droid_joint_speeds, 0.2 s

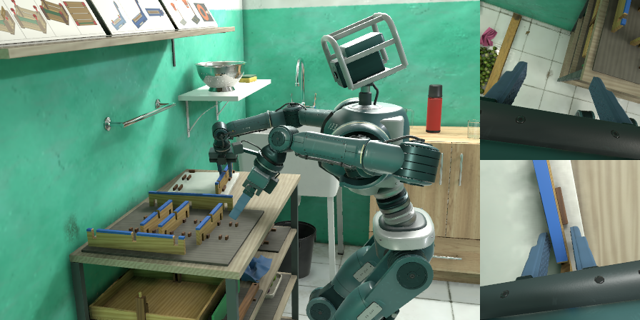R joints 88 46 -100 60 -105 84 105, 571 -458 49, 0 -34 -94, -100 -3 1, 29. L joints 66 117 -52 135 -83 63 24, 339 415 228, 55 -1 -83, -2 -100 1, 84. Torso joints 315. Base. Camera 85 1639 681, 19 -95 -26, -98 -19 -3

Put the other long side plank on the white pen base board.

[0.03, 0.00, 0.00, 0.01, 0.00, 0.03, 0.00, 0.74, 0.00, 0.00, 0.00, 0.00, 0.00, 0.00, 0.00, 0.23, 0.000, 0.000, 0.000, 0.00]
